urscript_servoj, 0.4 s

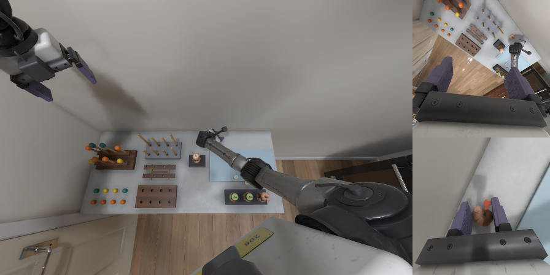R joints 17 3 -23 55 -31 -84 -66, 470 -275 42, 5 -67 -74, -100 -7 0, 36. L joints 107 26 -92 79 -76 98 -127, 593 134 637, 0 0 -100, 0 -100 0, 94. Torso joints 742. Base. Head -30 69. Camera 208 -28 925, 31 -18 -93, -50 -86 0
servoj([0.3011, 0.0604, -0.4080, 0.9590, -0.5327, -1.4636, -1.1566]) # right
rq_move(157) # right
servoj([1.8599, 0.4595, -1.6110, 1.3745, -1.3325, 1.7071, -2.2150]) # left
rq_move(0) # left
set_torso([0.742])
set_base([0.000, 0.000, 0.0000])
set_head([-0.5262, 1.1998])

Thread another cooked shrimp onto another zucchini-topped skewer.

servoj([0.0578, 0.1534, -0.4496, 1.4840, -0.5447, -1.6738, -1.3087]) # right
rq_move(162) # right
